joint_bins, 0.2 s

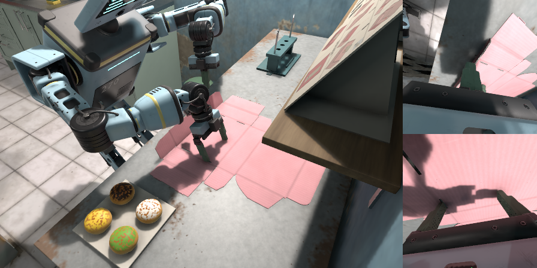R joints 120 21 -86 86 68 -84 68, 627 -77 17, 36 -1 -93, 3 100 1, 110. L joints 140 46 -94 123 94 -77 1, 462 138 95, 22 -18 -96, 95 25 17, 0. Torso joints 320. Camera 940 -627 657, -41 61 -67, 85 53 -3

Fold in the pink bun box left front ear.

128 128 128 128 128 128 128 255 118 139 121 134 121 133 136 0 128
